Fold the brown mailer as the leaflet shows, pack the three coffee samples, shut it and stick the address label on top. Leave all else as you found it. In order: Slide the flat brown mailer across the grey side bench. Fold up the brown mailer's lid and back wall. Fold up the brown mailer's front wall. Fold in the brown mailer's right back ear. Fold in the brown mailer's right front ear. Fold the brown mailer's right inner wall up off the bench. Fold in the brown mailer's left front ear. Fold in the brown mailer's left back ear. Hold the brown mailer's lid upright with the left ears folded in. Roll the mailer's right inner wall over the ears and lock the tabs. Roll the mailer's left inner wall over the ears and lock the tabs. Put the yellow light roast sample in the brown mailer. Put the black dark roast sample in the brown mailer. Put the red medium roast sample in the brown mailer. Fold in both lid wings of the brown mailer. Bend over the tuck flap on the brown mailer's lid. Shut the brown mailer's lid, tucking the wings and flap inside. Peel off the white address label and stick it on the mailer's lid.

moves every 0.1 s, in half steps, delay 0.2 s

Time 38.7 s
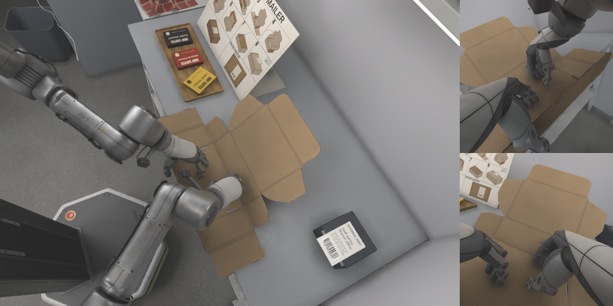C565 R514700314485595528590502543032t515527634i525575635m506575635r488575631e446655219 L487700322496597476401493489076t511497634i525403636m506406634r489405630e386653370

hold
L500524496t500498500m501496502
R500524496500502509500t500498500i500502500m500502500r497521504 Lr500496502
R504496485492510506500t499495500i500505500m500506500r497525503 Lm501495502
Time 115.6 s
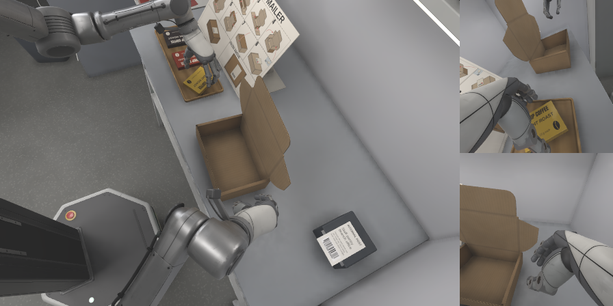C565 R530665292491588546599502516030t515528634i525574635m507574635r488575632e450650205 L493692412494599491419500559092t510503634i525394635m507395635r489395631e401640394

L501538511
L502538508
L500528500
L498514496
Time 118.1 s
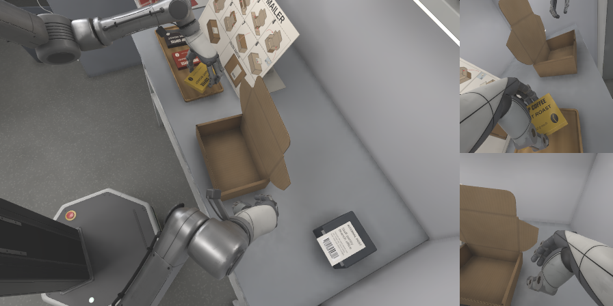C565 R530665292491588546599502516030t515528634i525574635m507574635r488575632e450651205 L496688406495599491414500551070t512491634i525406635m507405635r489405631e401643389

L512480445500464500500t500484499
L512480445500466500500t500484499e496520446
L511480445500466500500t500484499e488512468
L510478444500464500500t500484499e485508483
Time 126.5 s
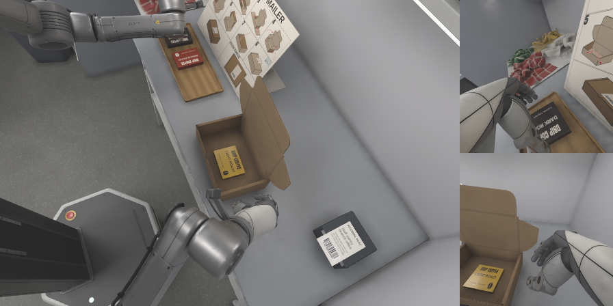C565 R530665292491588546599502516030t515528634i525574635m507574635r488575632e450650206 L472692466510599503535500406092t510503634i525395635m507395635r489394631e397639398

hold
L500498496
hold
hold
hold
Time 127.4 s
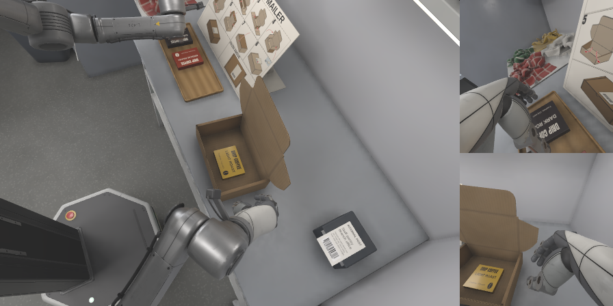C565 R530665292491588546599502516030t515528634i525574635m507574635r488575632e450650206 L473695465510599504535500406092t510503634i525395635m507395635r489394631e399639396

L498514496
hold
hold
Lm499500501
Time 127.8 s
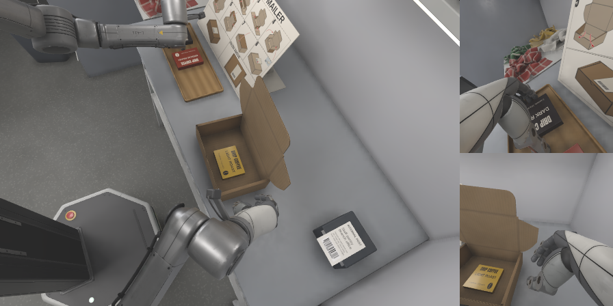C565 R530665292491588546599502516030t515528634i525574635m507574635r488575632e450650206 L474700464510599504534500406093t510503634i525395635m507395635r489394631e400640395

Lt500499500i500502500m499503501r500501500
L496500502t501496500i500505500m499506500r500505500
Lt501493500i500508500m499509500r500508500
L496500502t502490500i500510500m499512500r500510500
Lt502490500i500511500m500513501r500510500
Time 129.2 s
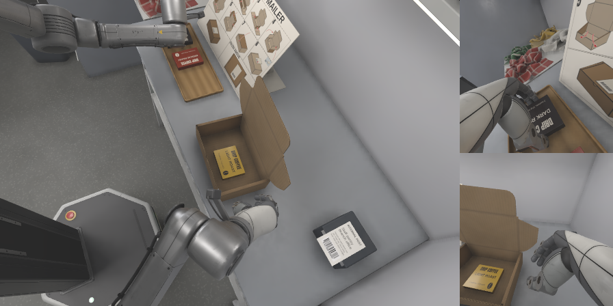C565 R530665292491588546599502516030t515528634i525574635m507574635r488575632e450650206 L473699465510599504535500406070t511493634i525407635m507406635r488406631e400639396

L512438453500512500500t501485500e483504502
L521454431500522500500t500485500i500509500e481508494
L528476417498532501500t500485500e481512485
L529486411498536501500t500485499e480514483
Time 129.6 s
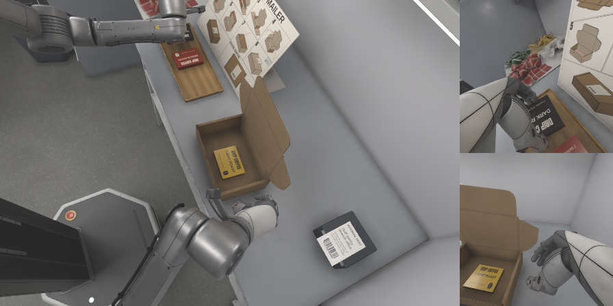C565 R530665292491588546599502516030t515528634i525574635m507574635r488575632e450650205 L476689458510599504528501404070t511493634i524407635m507406635r488406631e397640396

L531486411500536500500t500484499e484514486
L530488409500536500500t500484499e487512487
L529488410498536501500t500485500e489508487
L529486411497536499500t500485500
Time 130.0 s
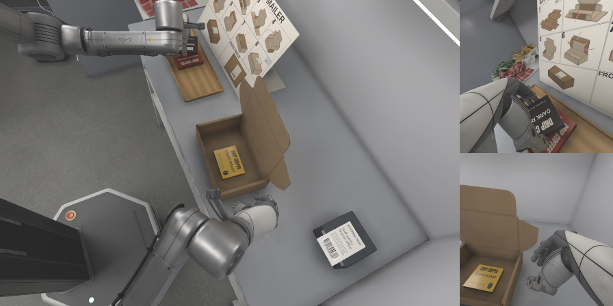C565 R530665292491588546599502516030t515528634i525574635m507574635r488575632e450651206 L483686437510599501499501400070t511493634i525407635m507407635r488406631e391644392

L531486411497538499500t500485500
L529486411500538500500t500484499
L529486411500536500500t500484499e502502495
L529488411497536499500t500484499e505500497
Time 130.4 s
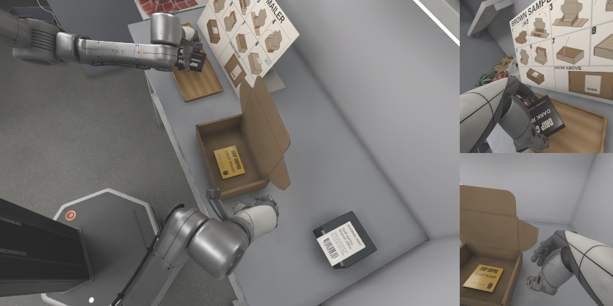C565 R530665292491588546599502516030t515528634i525574635m507574635r488575632e450650206 L489683420510600498475500403070t511493634i525407636m507407635r488407631e389645389

L529488411497536499500t500485500e510502497
L529486411497536499500t500485500e513502496
L529486411500536500500t500485500e518500496
L529486411500536500500t500484499
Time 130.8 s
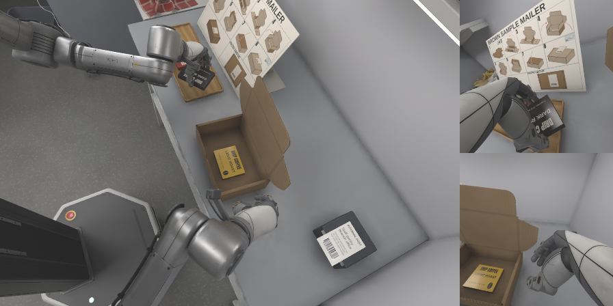C565 R530665292491588546599502516030t515528634i525574635m507574635r488575632e450651206 L496681398509599495447500415070t511493634i525407636m507407635r488407631e391646388

L529486411497536499500t500484499
L531488411497536499500t500484499
L532492408497536499500t500485499e535496494
L533496405498534501500t500485500e538494492
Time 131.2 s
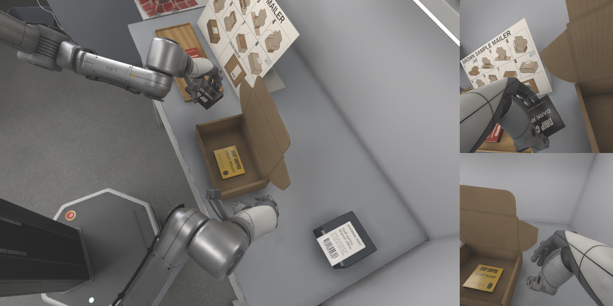C565 R530665292491588546599502516030t515528634i525574635m507574635r488575632e450651206 L503678379507600493426500432070t511493634i525407636m507407635r488406631e396646386

L534496407500534500500t500485500
L533498405499534498500t500484500
L533500405497532499500t500484499
L536504406497526499500t500484499e550496475
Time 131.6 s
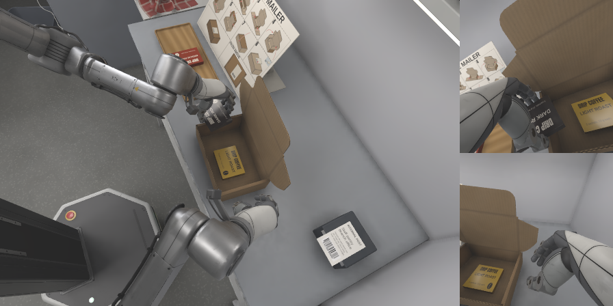C565 R530665292491588546599502516030t515528634i525574635m507574635r488575632e450650206 L510678360505600492413500451070t511493634i525407636m507407635r488407631e403645384

L536512411500520500500t500484499
L534526420499512498500t500485499
L529540436t500485499
L518556460t500485500
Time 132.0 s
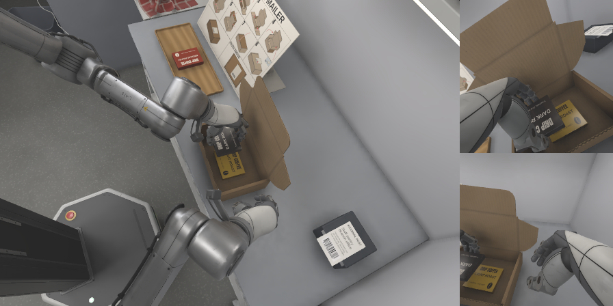C565 R530665292491588546599502516030t515528634i525574635m507574635r488575632e450651206 L519682338503600491405500468070t511493634i525407636m507407635r488406631e415645375

L506564486t500484500
L499556498t500484500
L497536504t500484499e499500498
L497518504t500484499
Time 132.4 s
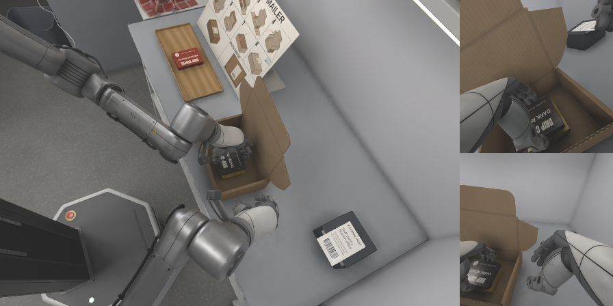C565 R530665292491588546599502516030t515528634i525574635m507574635r488575632e450651206 L522693333503599490405500469070t511493634i525407636m507407635r488407631e416647369

L497504504t500484499
Lt500485499
Lt500485500
Lt500485500r501502500
Lt500484500
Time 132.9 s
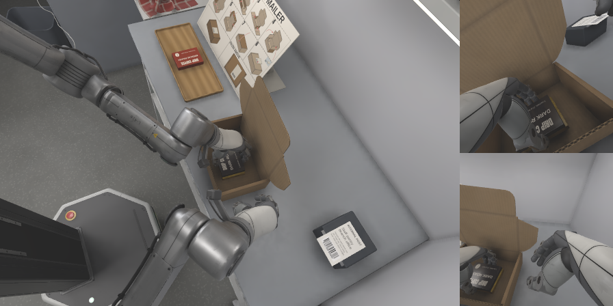C565 R530665292491588546599502516030t515528634i525574635m507574635r488575632e450650206 L522696333504599490405500468070t511493634i525407636m507407635r488407631e416647369

L496498502t501484499i499508500
L496498504t501484499
Lt501485499
Lt501485499
Lt501485499
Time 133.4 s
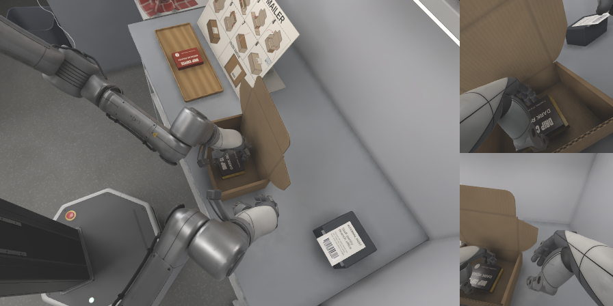C565 R530665292491588546599502516030t515528634i525574635m507574635r488575632e450650206 L521697333504599490405500468070t511493634i525407636m507407635r489406631e415647369

L497498499t501485500i499509500
Lt500492500i500504500m500502500r500501500
Lt500500501i501500500m500501500r500500501
Lt500501500i500499500m500499500r500499500
Lm500499500
Li499499500m500498500r500498499
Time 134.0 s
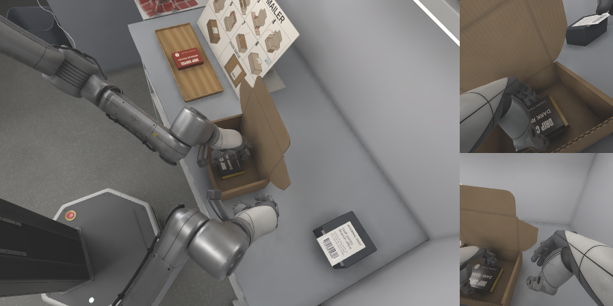C565 R530665292491588546599502516030t515528634i525574635m507574635r488575632e450650206 L521697333504599490405500468072t511495634i525407636m507406635r489406632e415647369

Lt500501500i500498500r500498500
Lt499504500i500494500m500495500r500495500
Lt499508500i500491500m500492500r500492500
Li500492500m500492500r500492500
Lm500495500
hold
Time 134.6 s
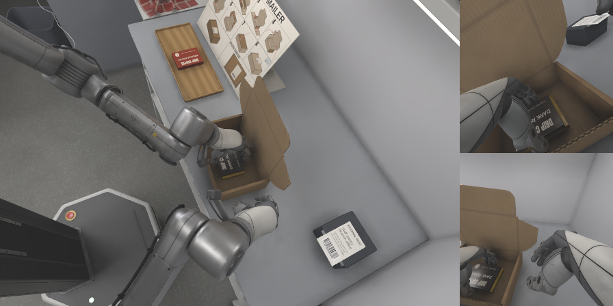C565 R530665292491588546599502516030t515528634i525574635m507574635r488575632e450650206 L521697333504599490405500468083t510500634i525400636m507400636r489400632e415647369

hold
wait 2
L498476501
L498434501
L490418516
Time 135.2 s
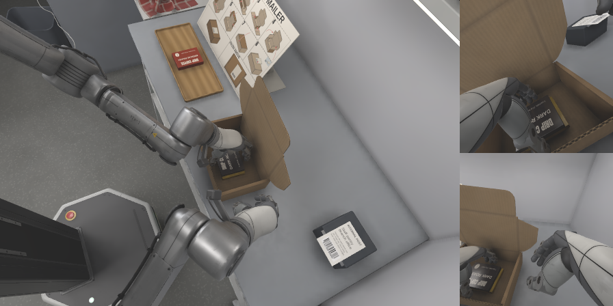C565 R530665292491588546599502516030t515528634i525574635m507574635r488575632e450650206 L521696333504599490405500468092t510503634i525395636m507395636r489395632e415647369

L474434542
L463454565501498502500e473492554
L458470581501492502500e463492556
L458482590498482501500
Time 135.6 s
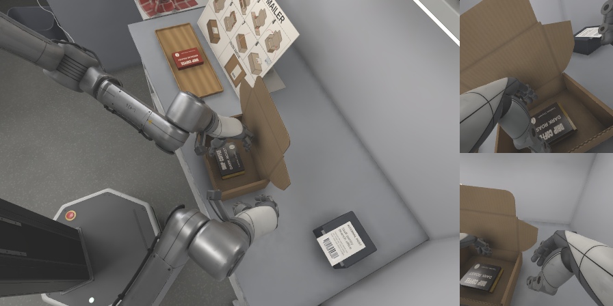C565 R530665291491588546599502516030t515528634i525574635m507574635r488575632e450650206 L519683337504599490405501468092t510503634i525395636m507395636r489395632e414646374

L460492594498474501500
L463498597501468502500
L465500596503466501500e464500518
L464500594503464501500e467500519
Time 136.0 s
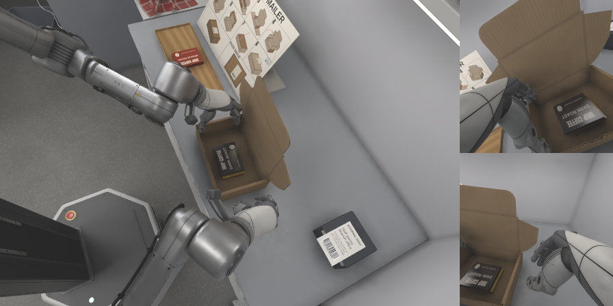C565 R530665292491588546599502516030t515528634i525574635m507574635r488575632e450650206 L510678359505599490411500454092t510503634i525395636m507395636r489395632e402646384

L466500589500464500500e470500513
L471502580500466500500
L475504566503466501500
L479506555501464502500
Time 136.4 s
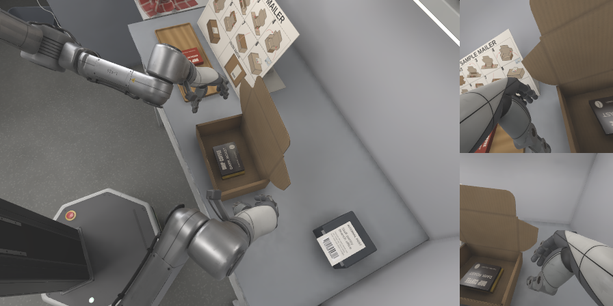C565 R530665292491588546599502516030t515528634i525574635m507574635r488575632e450650206 L504679377507599491424500435092t510503634i525395636m507395636r489395632e396646386

L483506551500464500500
L481506552502464499500
L479506553503464501500e506502495
L481508552501464502500
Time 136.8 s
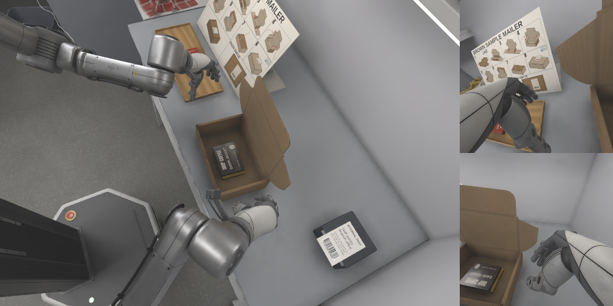C565 R530665292491588546599502516030t515528634i525574635m507574635r488575632e450650206 L499680390509599493444499417092t510503634i525395636m507395636r489395632e394647385

L482506554501464502500
L481506552503464501500
L481506552502466499500
L481506552502466499500
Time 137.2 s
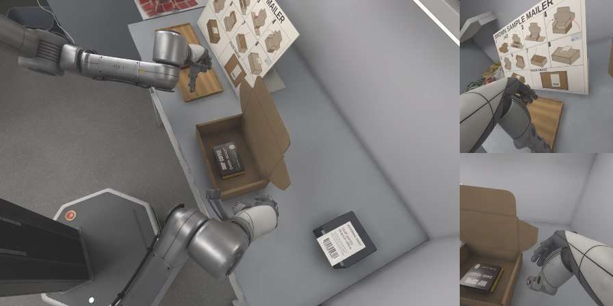C565 R530665292491588546599502516030t515528634i525574635m507574635r488575632e450650206 L495682404510599496472499404092t510503634i525395636m507395636r489395632e395648382

L481506552501464502500e521496501
L481506552501464502500
L482504554502464499500
L481504552502464499500
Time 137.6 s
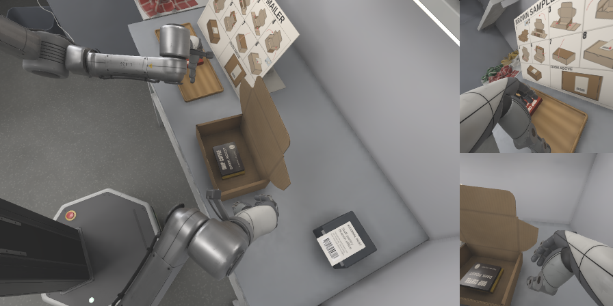C565 R530665292491588546599502516030t515528634i525574635m507574635r488575632e450650206 L491683415510599499498499400092t510503634i525395636m507395636r489395632e399647382

L481506552501466502500
L483506551501466502500
L483506551500466500500
L481516552502474499500e517488516
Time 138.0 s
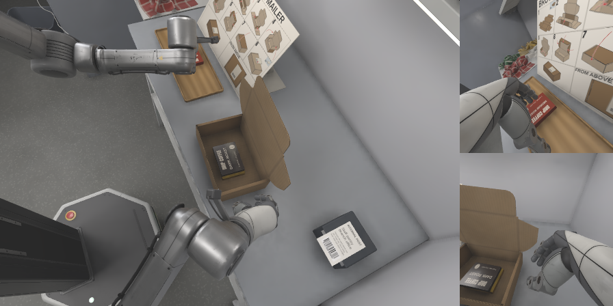C565 R530665292491588546599502516030t515528634i525574635m507574635r488575632e450650206 L487685427510599502524500403092t510503634i525395636m507395636r489395632e404646382

L481534552
L484536539
L489518519500500500500
hold
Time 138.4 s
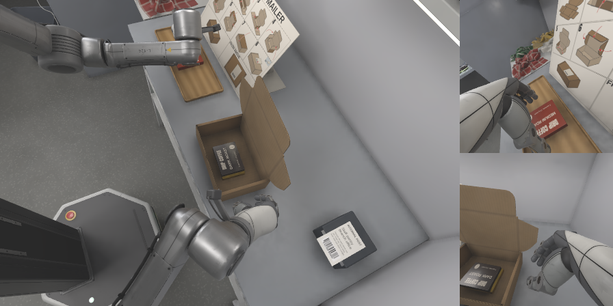C565 R530665292491588546599502516030t515528634i525574635m507574635r488575632e450651206 L484691439510599504539500408092t510503634i525395636m507395636r489395632e405644385

hold
hold
hold
hold
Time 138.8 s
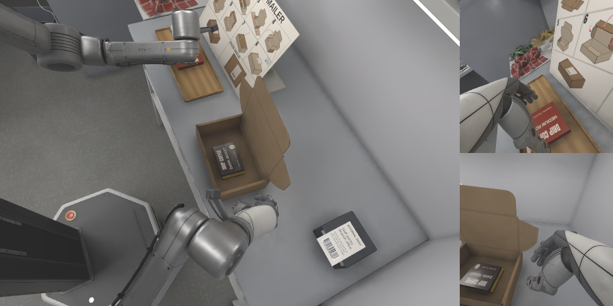C565 R530665292491588546599502516030t515528634i525574635m507574635r488575632e450650205 L483692440510599504539500408092t510503634i525395636m507395636r489395632e405644385

L501498497
hold
L499498498
hold
hold
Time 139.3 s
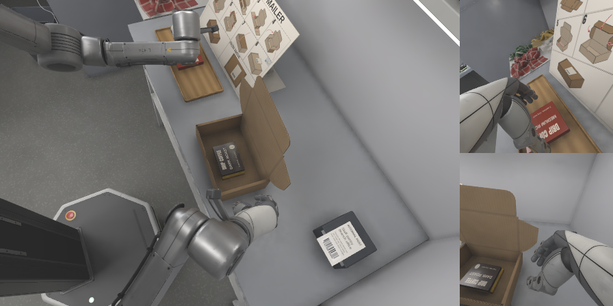C565 R530665292491588546599502516030t515528634i525574635m507574635r488575632e450650206 L484692440510599504539500408092t510503634i525395636m507395636r489395632e405644385

L500520500500498500500
L503542501
L503540501
L500528500
L497514499
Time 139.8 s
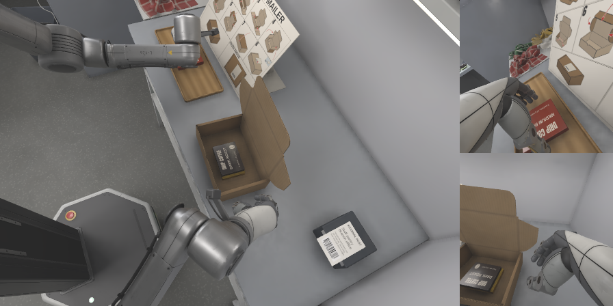C565 R530665292491588546599502516030t515528634i525574635m507574635r488575632e450650206 L484697440509600504540500408092t510503634i525395636m507395636r489395632e406644384

hold
hold
hold
Lt500499500i500501500m499502500r500501500
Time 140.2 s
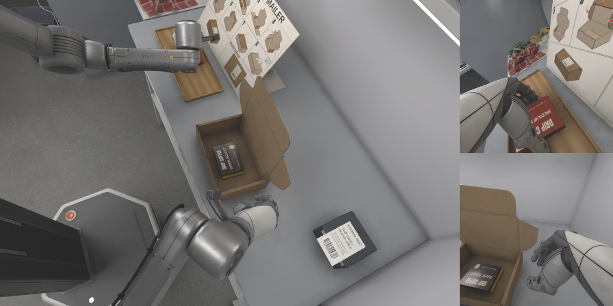C565 R530665292491588546599502516030t515528634i525574635m507574635r488575632e450650206 L484700440509599504539501408092t510503634i525395636m507395635r489395632e407645383

Lt501496500i500504500m499505500r500504500
Lt501492500i500508500m499509500r500508500
Lt502490500i500510500m500512501r500510500
Lt502490500i500510500m500513501r500511500
Lt502490500i500510500m500512501r500510500
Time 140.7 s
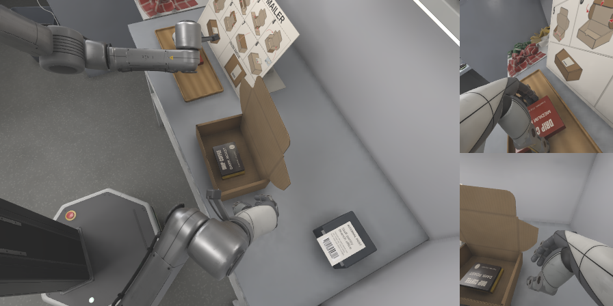C565 R530665292491588546599502516030t515528634i525574635m507574635r488575632e450650206 L484700440509599505540501408077t511496634i525403636m507401635r489403632e407645383

Lt500497500i500501500m500499500r499500500
Lt500490500i500502500m500497500r500501500
Lt501484500i499504500m500498500
Lt500486500i499506500m499500500
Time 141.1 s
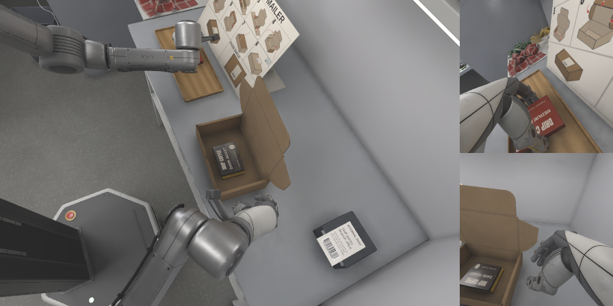C565 R530665292491588546599502516030t515528634i525574635m507574635r488575632e450650206 L484700440509599505540501408072t511494634i525406636m507405635r489406632e407645383

Lt500485499i500510500m500504500
Lt500485499
Lt500485499
Lt500485499
Lt500485499
Lt500485499
L499498498t500485499
L499484498t500485499
L499466494t500486499
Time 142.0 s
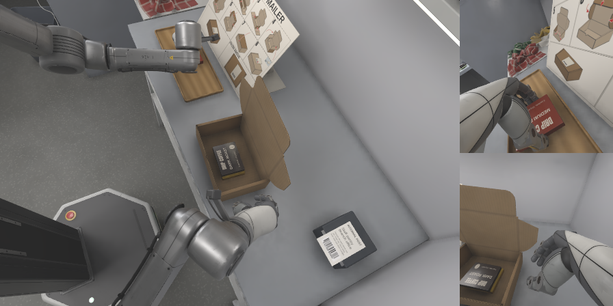C565 R530665292491588546599502516030t515528634i525574635m507574635r488575632e450650206 L484700440509599504540501408070t512492634i525406636m507405635r489406632e407645383

L505446479500504500500t500485499
L511440463500510500500t500485500e496500500
L512456449500522500500t500485500e487504500
L514476444500532500500t500485500
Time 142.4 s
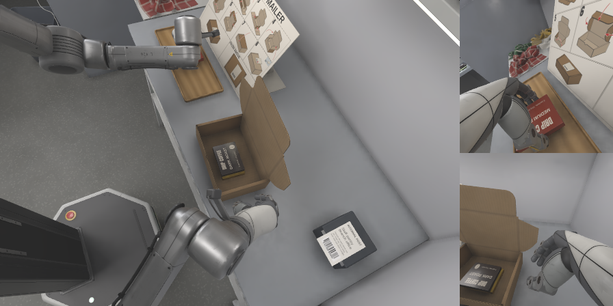C565 R530665292491588546599502516030t515528634i525574635m507574635r488575632e450650206 L485692437510599504537500407070t512492634i525406636m507405635r489406632e405645383

L517486440500536500500t500485499i499509500
L517488440500536500500t500485499
L515488441498536501500t500485499
L517486440497536499500t500485499
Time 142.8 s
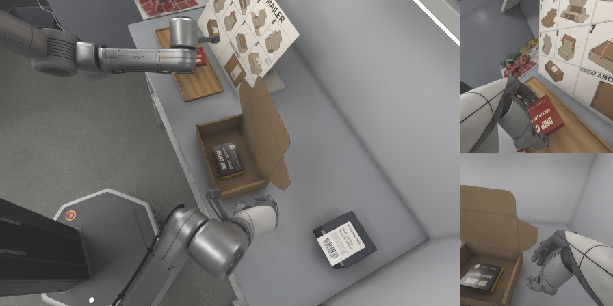C565 R530665292491588546599502516030t515528634i525574635m507574635r488575632e450650205 L488687426510599503518501402070t512492634i525406636m507405635r489406632e401647382

L515488441499534498500t500485499e485502505
L516488443500534500500t500485499
L516486443498536501500t500485499
L516488443497536499500t500485499
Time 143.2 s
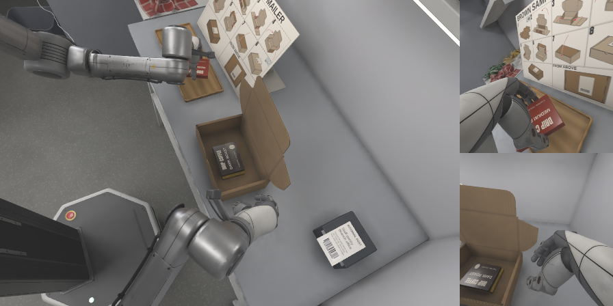C565 R530665292491588546599502516030t515528634i525574635m507574635r488575632e450651206 L492685413510599500491501400070t512492634i525406636m507405635r489406632e397648382

L515488441499536498500t500485499
L515486441500536500500t499485499
L517486440500536500500t499485499e499494512
L518488442497536499500t499485499e503492514
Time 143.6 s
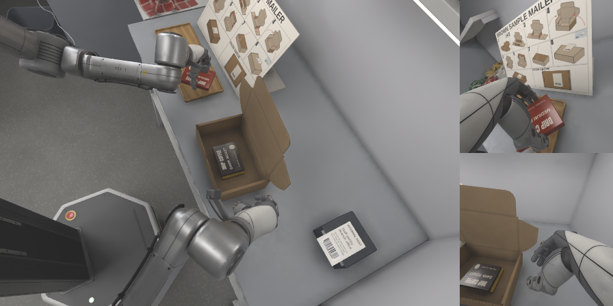C565 R530665292491588546599502516030t515528634i525574635m507574635r488575632e450651206 L496682400510599497465501406070t512492634i525406636m507405635r489406632e395648382

L516488443497534499500t499485499e504494512
L516486443497534499500t499485499
L518488437500536500500t499485499
L521488434500536500500t499485499
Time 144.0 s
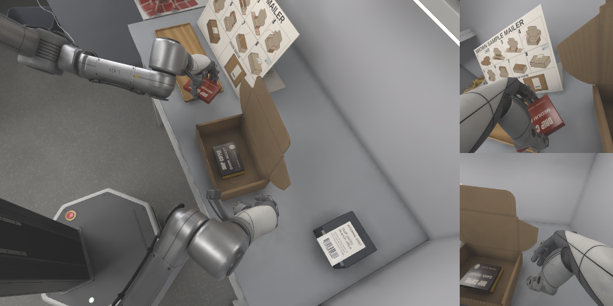C565 R530665292491588546599502516030t515528634i525574635m507574635r488575632e450650206 L500680387508599494441500419070t512492634i525406636m507405635r489406632e395647384

L526492422497534499500t499485499
L531496411497534499500t499485499e534494492
L535498404500536500500t499485499e542494490
L535498404500534500500t499485499e545494487
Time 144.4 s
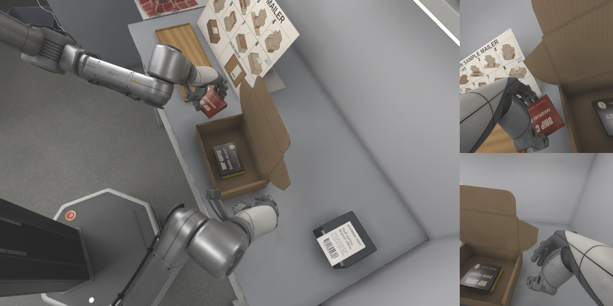C565 R530665292491588546599502516030t515528634i525574635m507574635r488575632e450651206 L505678372506599492422500438070t512492634i525406636m507405635r489406632e398646384

L534500407497532499500t499485499
L534500407497530499500t499485499
L536512411500520500500t499485499
L537524417t499485499
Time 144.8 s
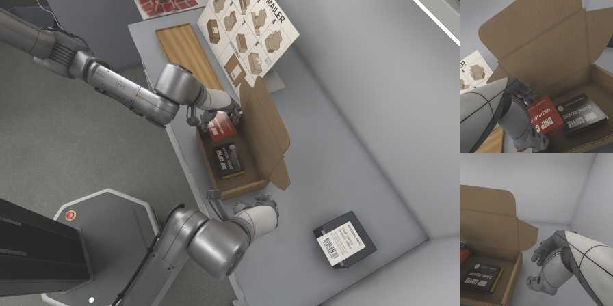C565 R530665292491588546599502516030t515528634i525574635m507574635r488575632e450650206 L513678351504600491408500460070t512492634i525406636m507405635r489406632e408645381

L527544442t499485499e528504457
L515558472t499485499e510504475
L504552494t499485499
L498536501t499485499
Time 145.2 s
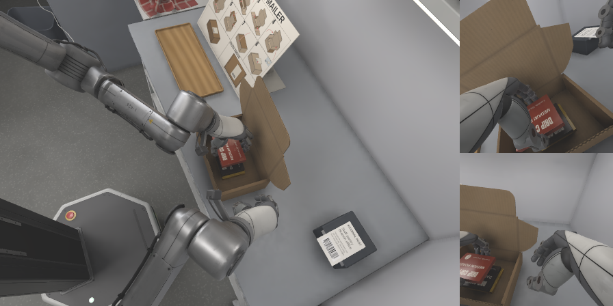C565 R530665292491588546599502516030t515528634i525574635m507574635r488575632e450650206 L521684334502600491405500469070t512492634i525406636m507405635r489406632e417645371

L496516502t499485499
L496504502t499485499
Lt498485499
Lt498485499
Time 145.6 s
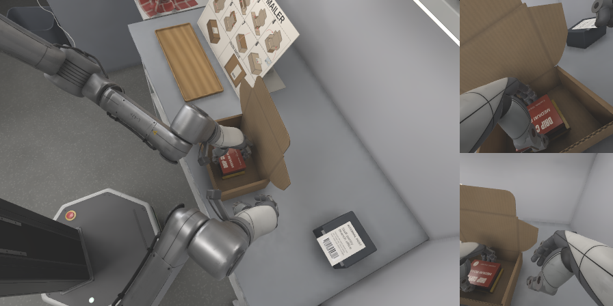C565 R530665292491588546599502516030t515528634i525574635m507574635r488575632e450650206 L521693333503600491405500468070t512492634i525406636m507405635r489406632e416646369

Lt498485499
Lt498485499
Lt498485499
L497498504t498485499
Lt498485499
Lt498485499
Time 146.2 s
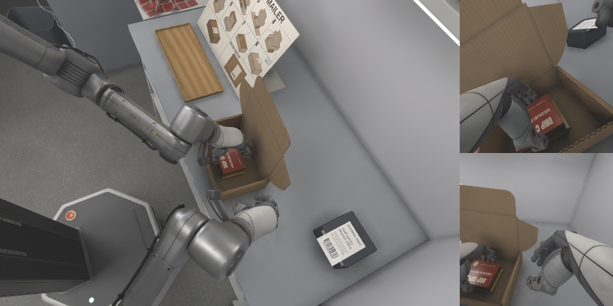C565 R530665292491588546599502516030t515528634i525574635m507574635r488575632e450650206 L521693333503600491405500468070t512492634i525406636m507405635r489406632e416647369

Lt498485499
Lt498485499
Lt499493500i500505500m500502500r500501500
Lt500501500i500501500m500501500r500501500
Li500499500m500499500r500499500
hold
Lt500499500i500499500m500498500r500498500
Lt500501500i500498500m500498500r500498500
Lt499505500i500494500m500495500r500495500
Lt499507500i500493500m500494500r500493500
Lt499505500i500496500
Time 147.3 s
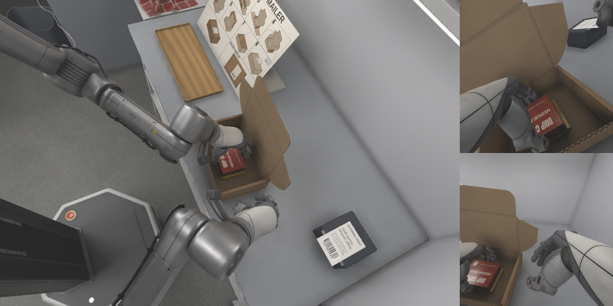C565 R530665292491588546599502516030t515528634i525574635m507574635r488575632e450650206 L521693333503600491405500468075t511495634i525403636m507403635r489403632e416646369

hold
hold
hold
L498478501
L498440501e513490516
